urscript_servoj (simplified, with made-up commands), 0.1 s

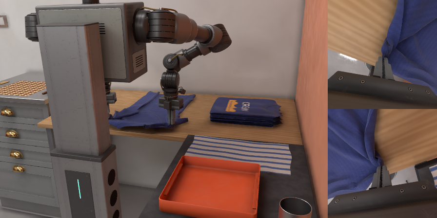R joints 79 27 -124 123 -61 -29 13, 341 -204 53, 1 1 -100, -21 -98 -1, 3. L joints 79 17 -123 120 -62 -27 21, 344 146 53, 1 -2 -100, 21 -98 2, 3. Torso joints 840. Base. Camera -1057 -637 628, 90 30 -33, 31 -95 -4
right: servoj([1.3766, 0.4721, -2.1557, 2.1502, -1.0560, -0.5082, 0.2343])
right: rq_move(248)
left: servoj([1.3841, 0.2950, -2.1443, 2.0947, -1.0752, -0.4704, 0.3714])
left: rq_move(247)
set_torso([0.840])
set_base([0.000, 0.000, 0.0000])

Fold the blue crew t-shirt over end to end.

right: servoj([1.3524, 0.4631, -2.1620, 2.1246, -1.0478, -0.5216, 0.1961])
right: rq_move(255)
left: servoj([1.3615, 0.2849, -2.1536, 2.0661, -1.0699, -0.4763, 0.3310])
left: rq_move(253)
